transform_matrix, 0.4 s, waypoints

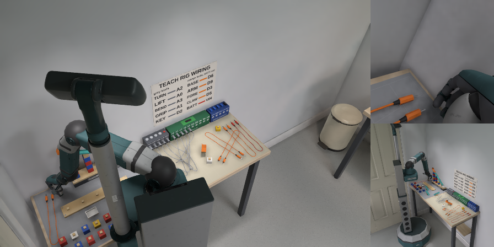R 445 457 28, -8 17 -98, 83 56 3, 20, tips 16 22 107, 17 71 108, 7 43 74. Base. Camera -613 160 1449, 66 -24 -71, -34 -94 1
matrix: -0.558 0.826 -0.082 0.445 0.809 0.564 0.165 0.457 0.182 0.026 -0.983 0.028; gripper: 0.020; thumb: 0.016 0.022 0.107; index: 0.017 0.071 0.108; middle: 0.007 0.043 0.074
base: 0.000 0.000 0.000

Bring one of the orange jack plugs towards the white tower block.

matrix: -0.633 0.771 -0.076 0.439 0.764 0.637 0.101 0.474 0.126 0.006 -0.992 -0.002; gripper: 0.023; index: 0.015 0.078 0.108
base: 0.000 0.000 0.001
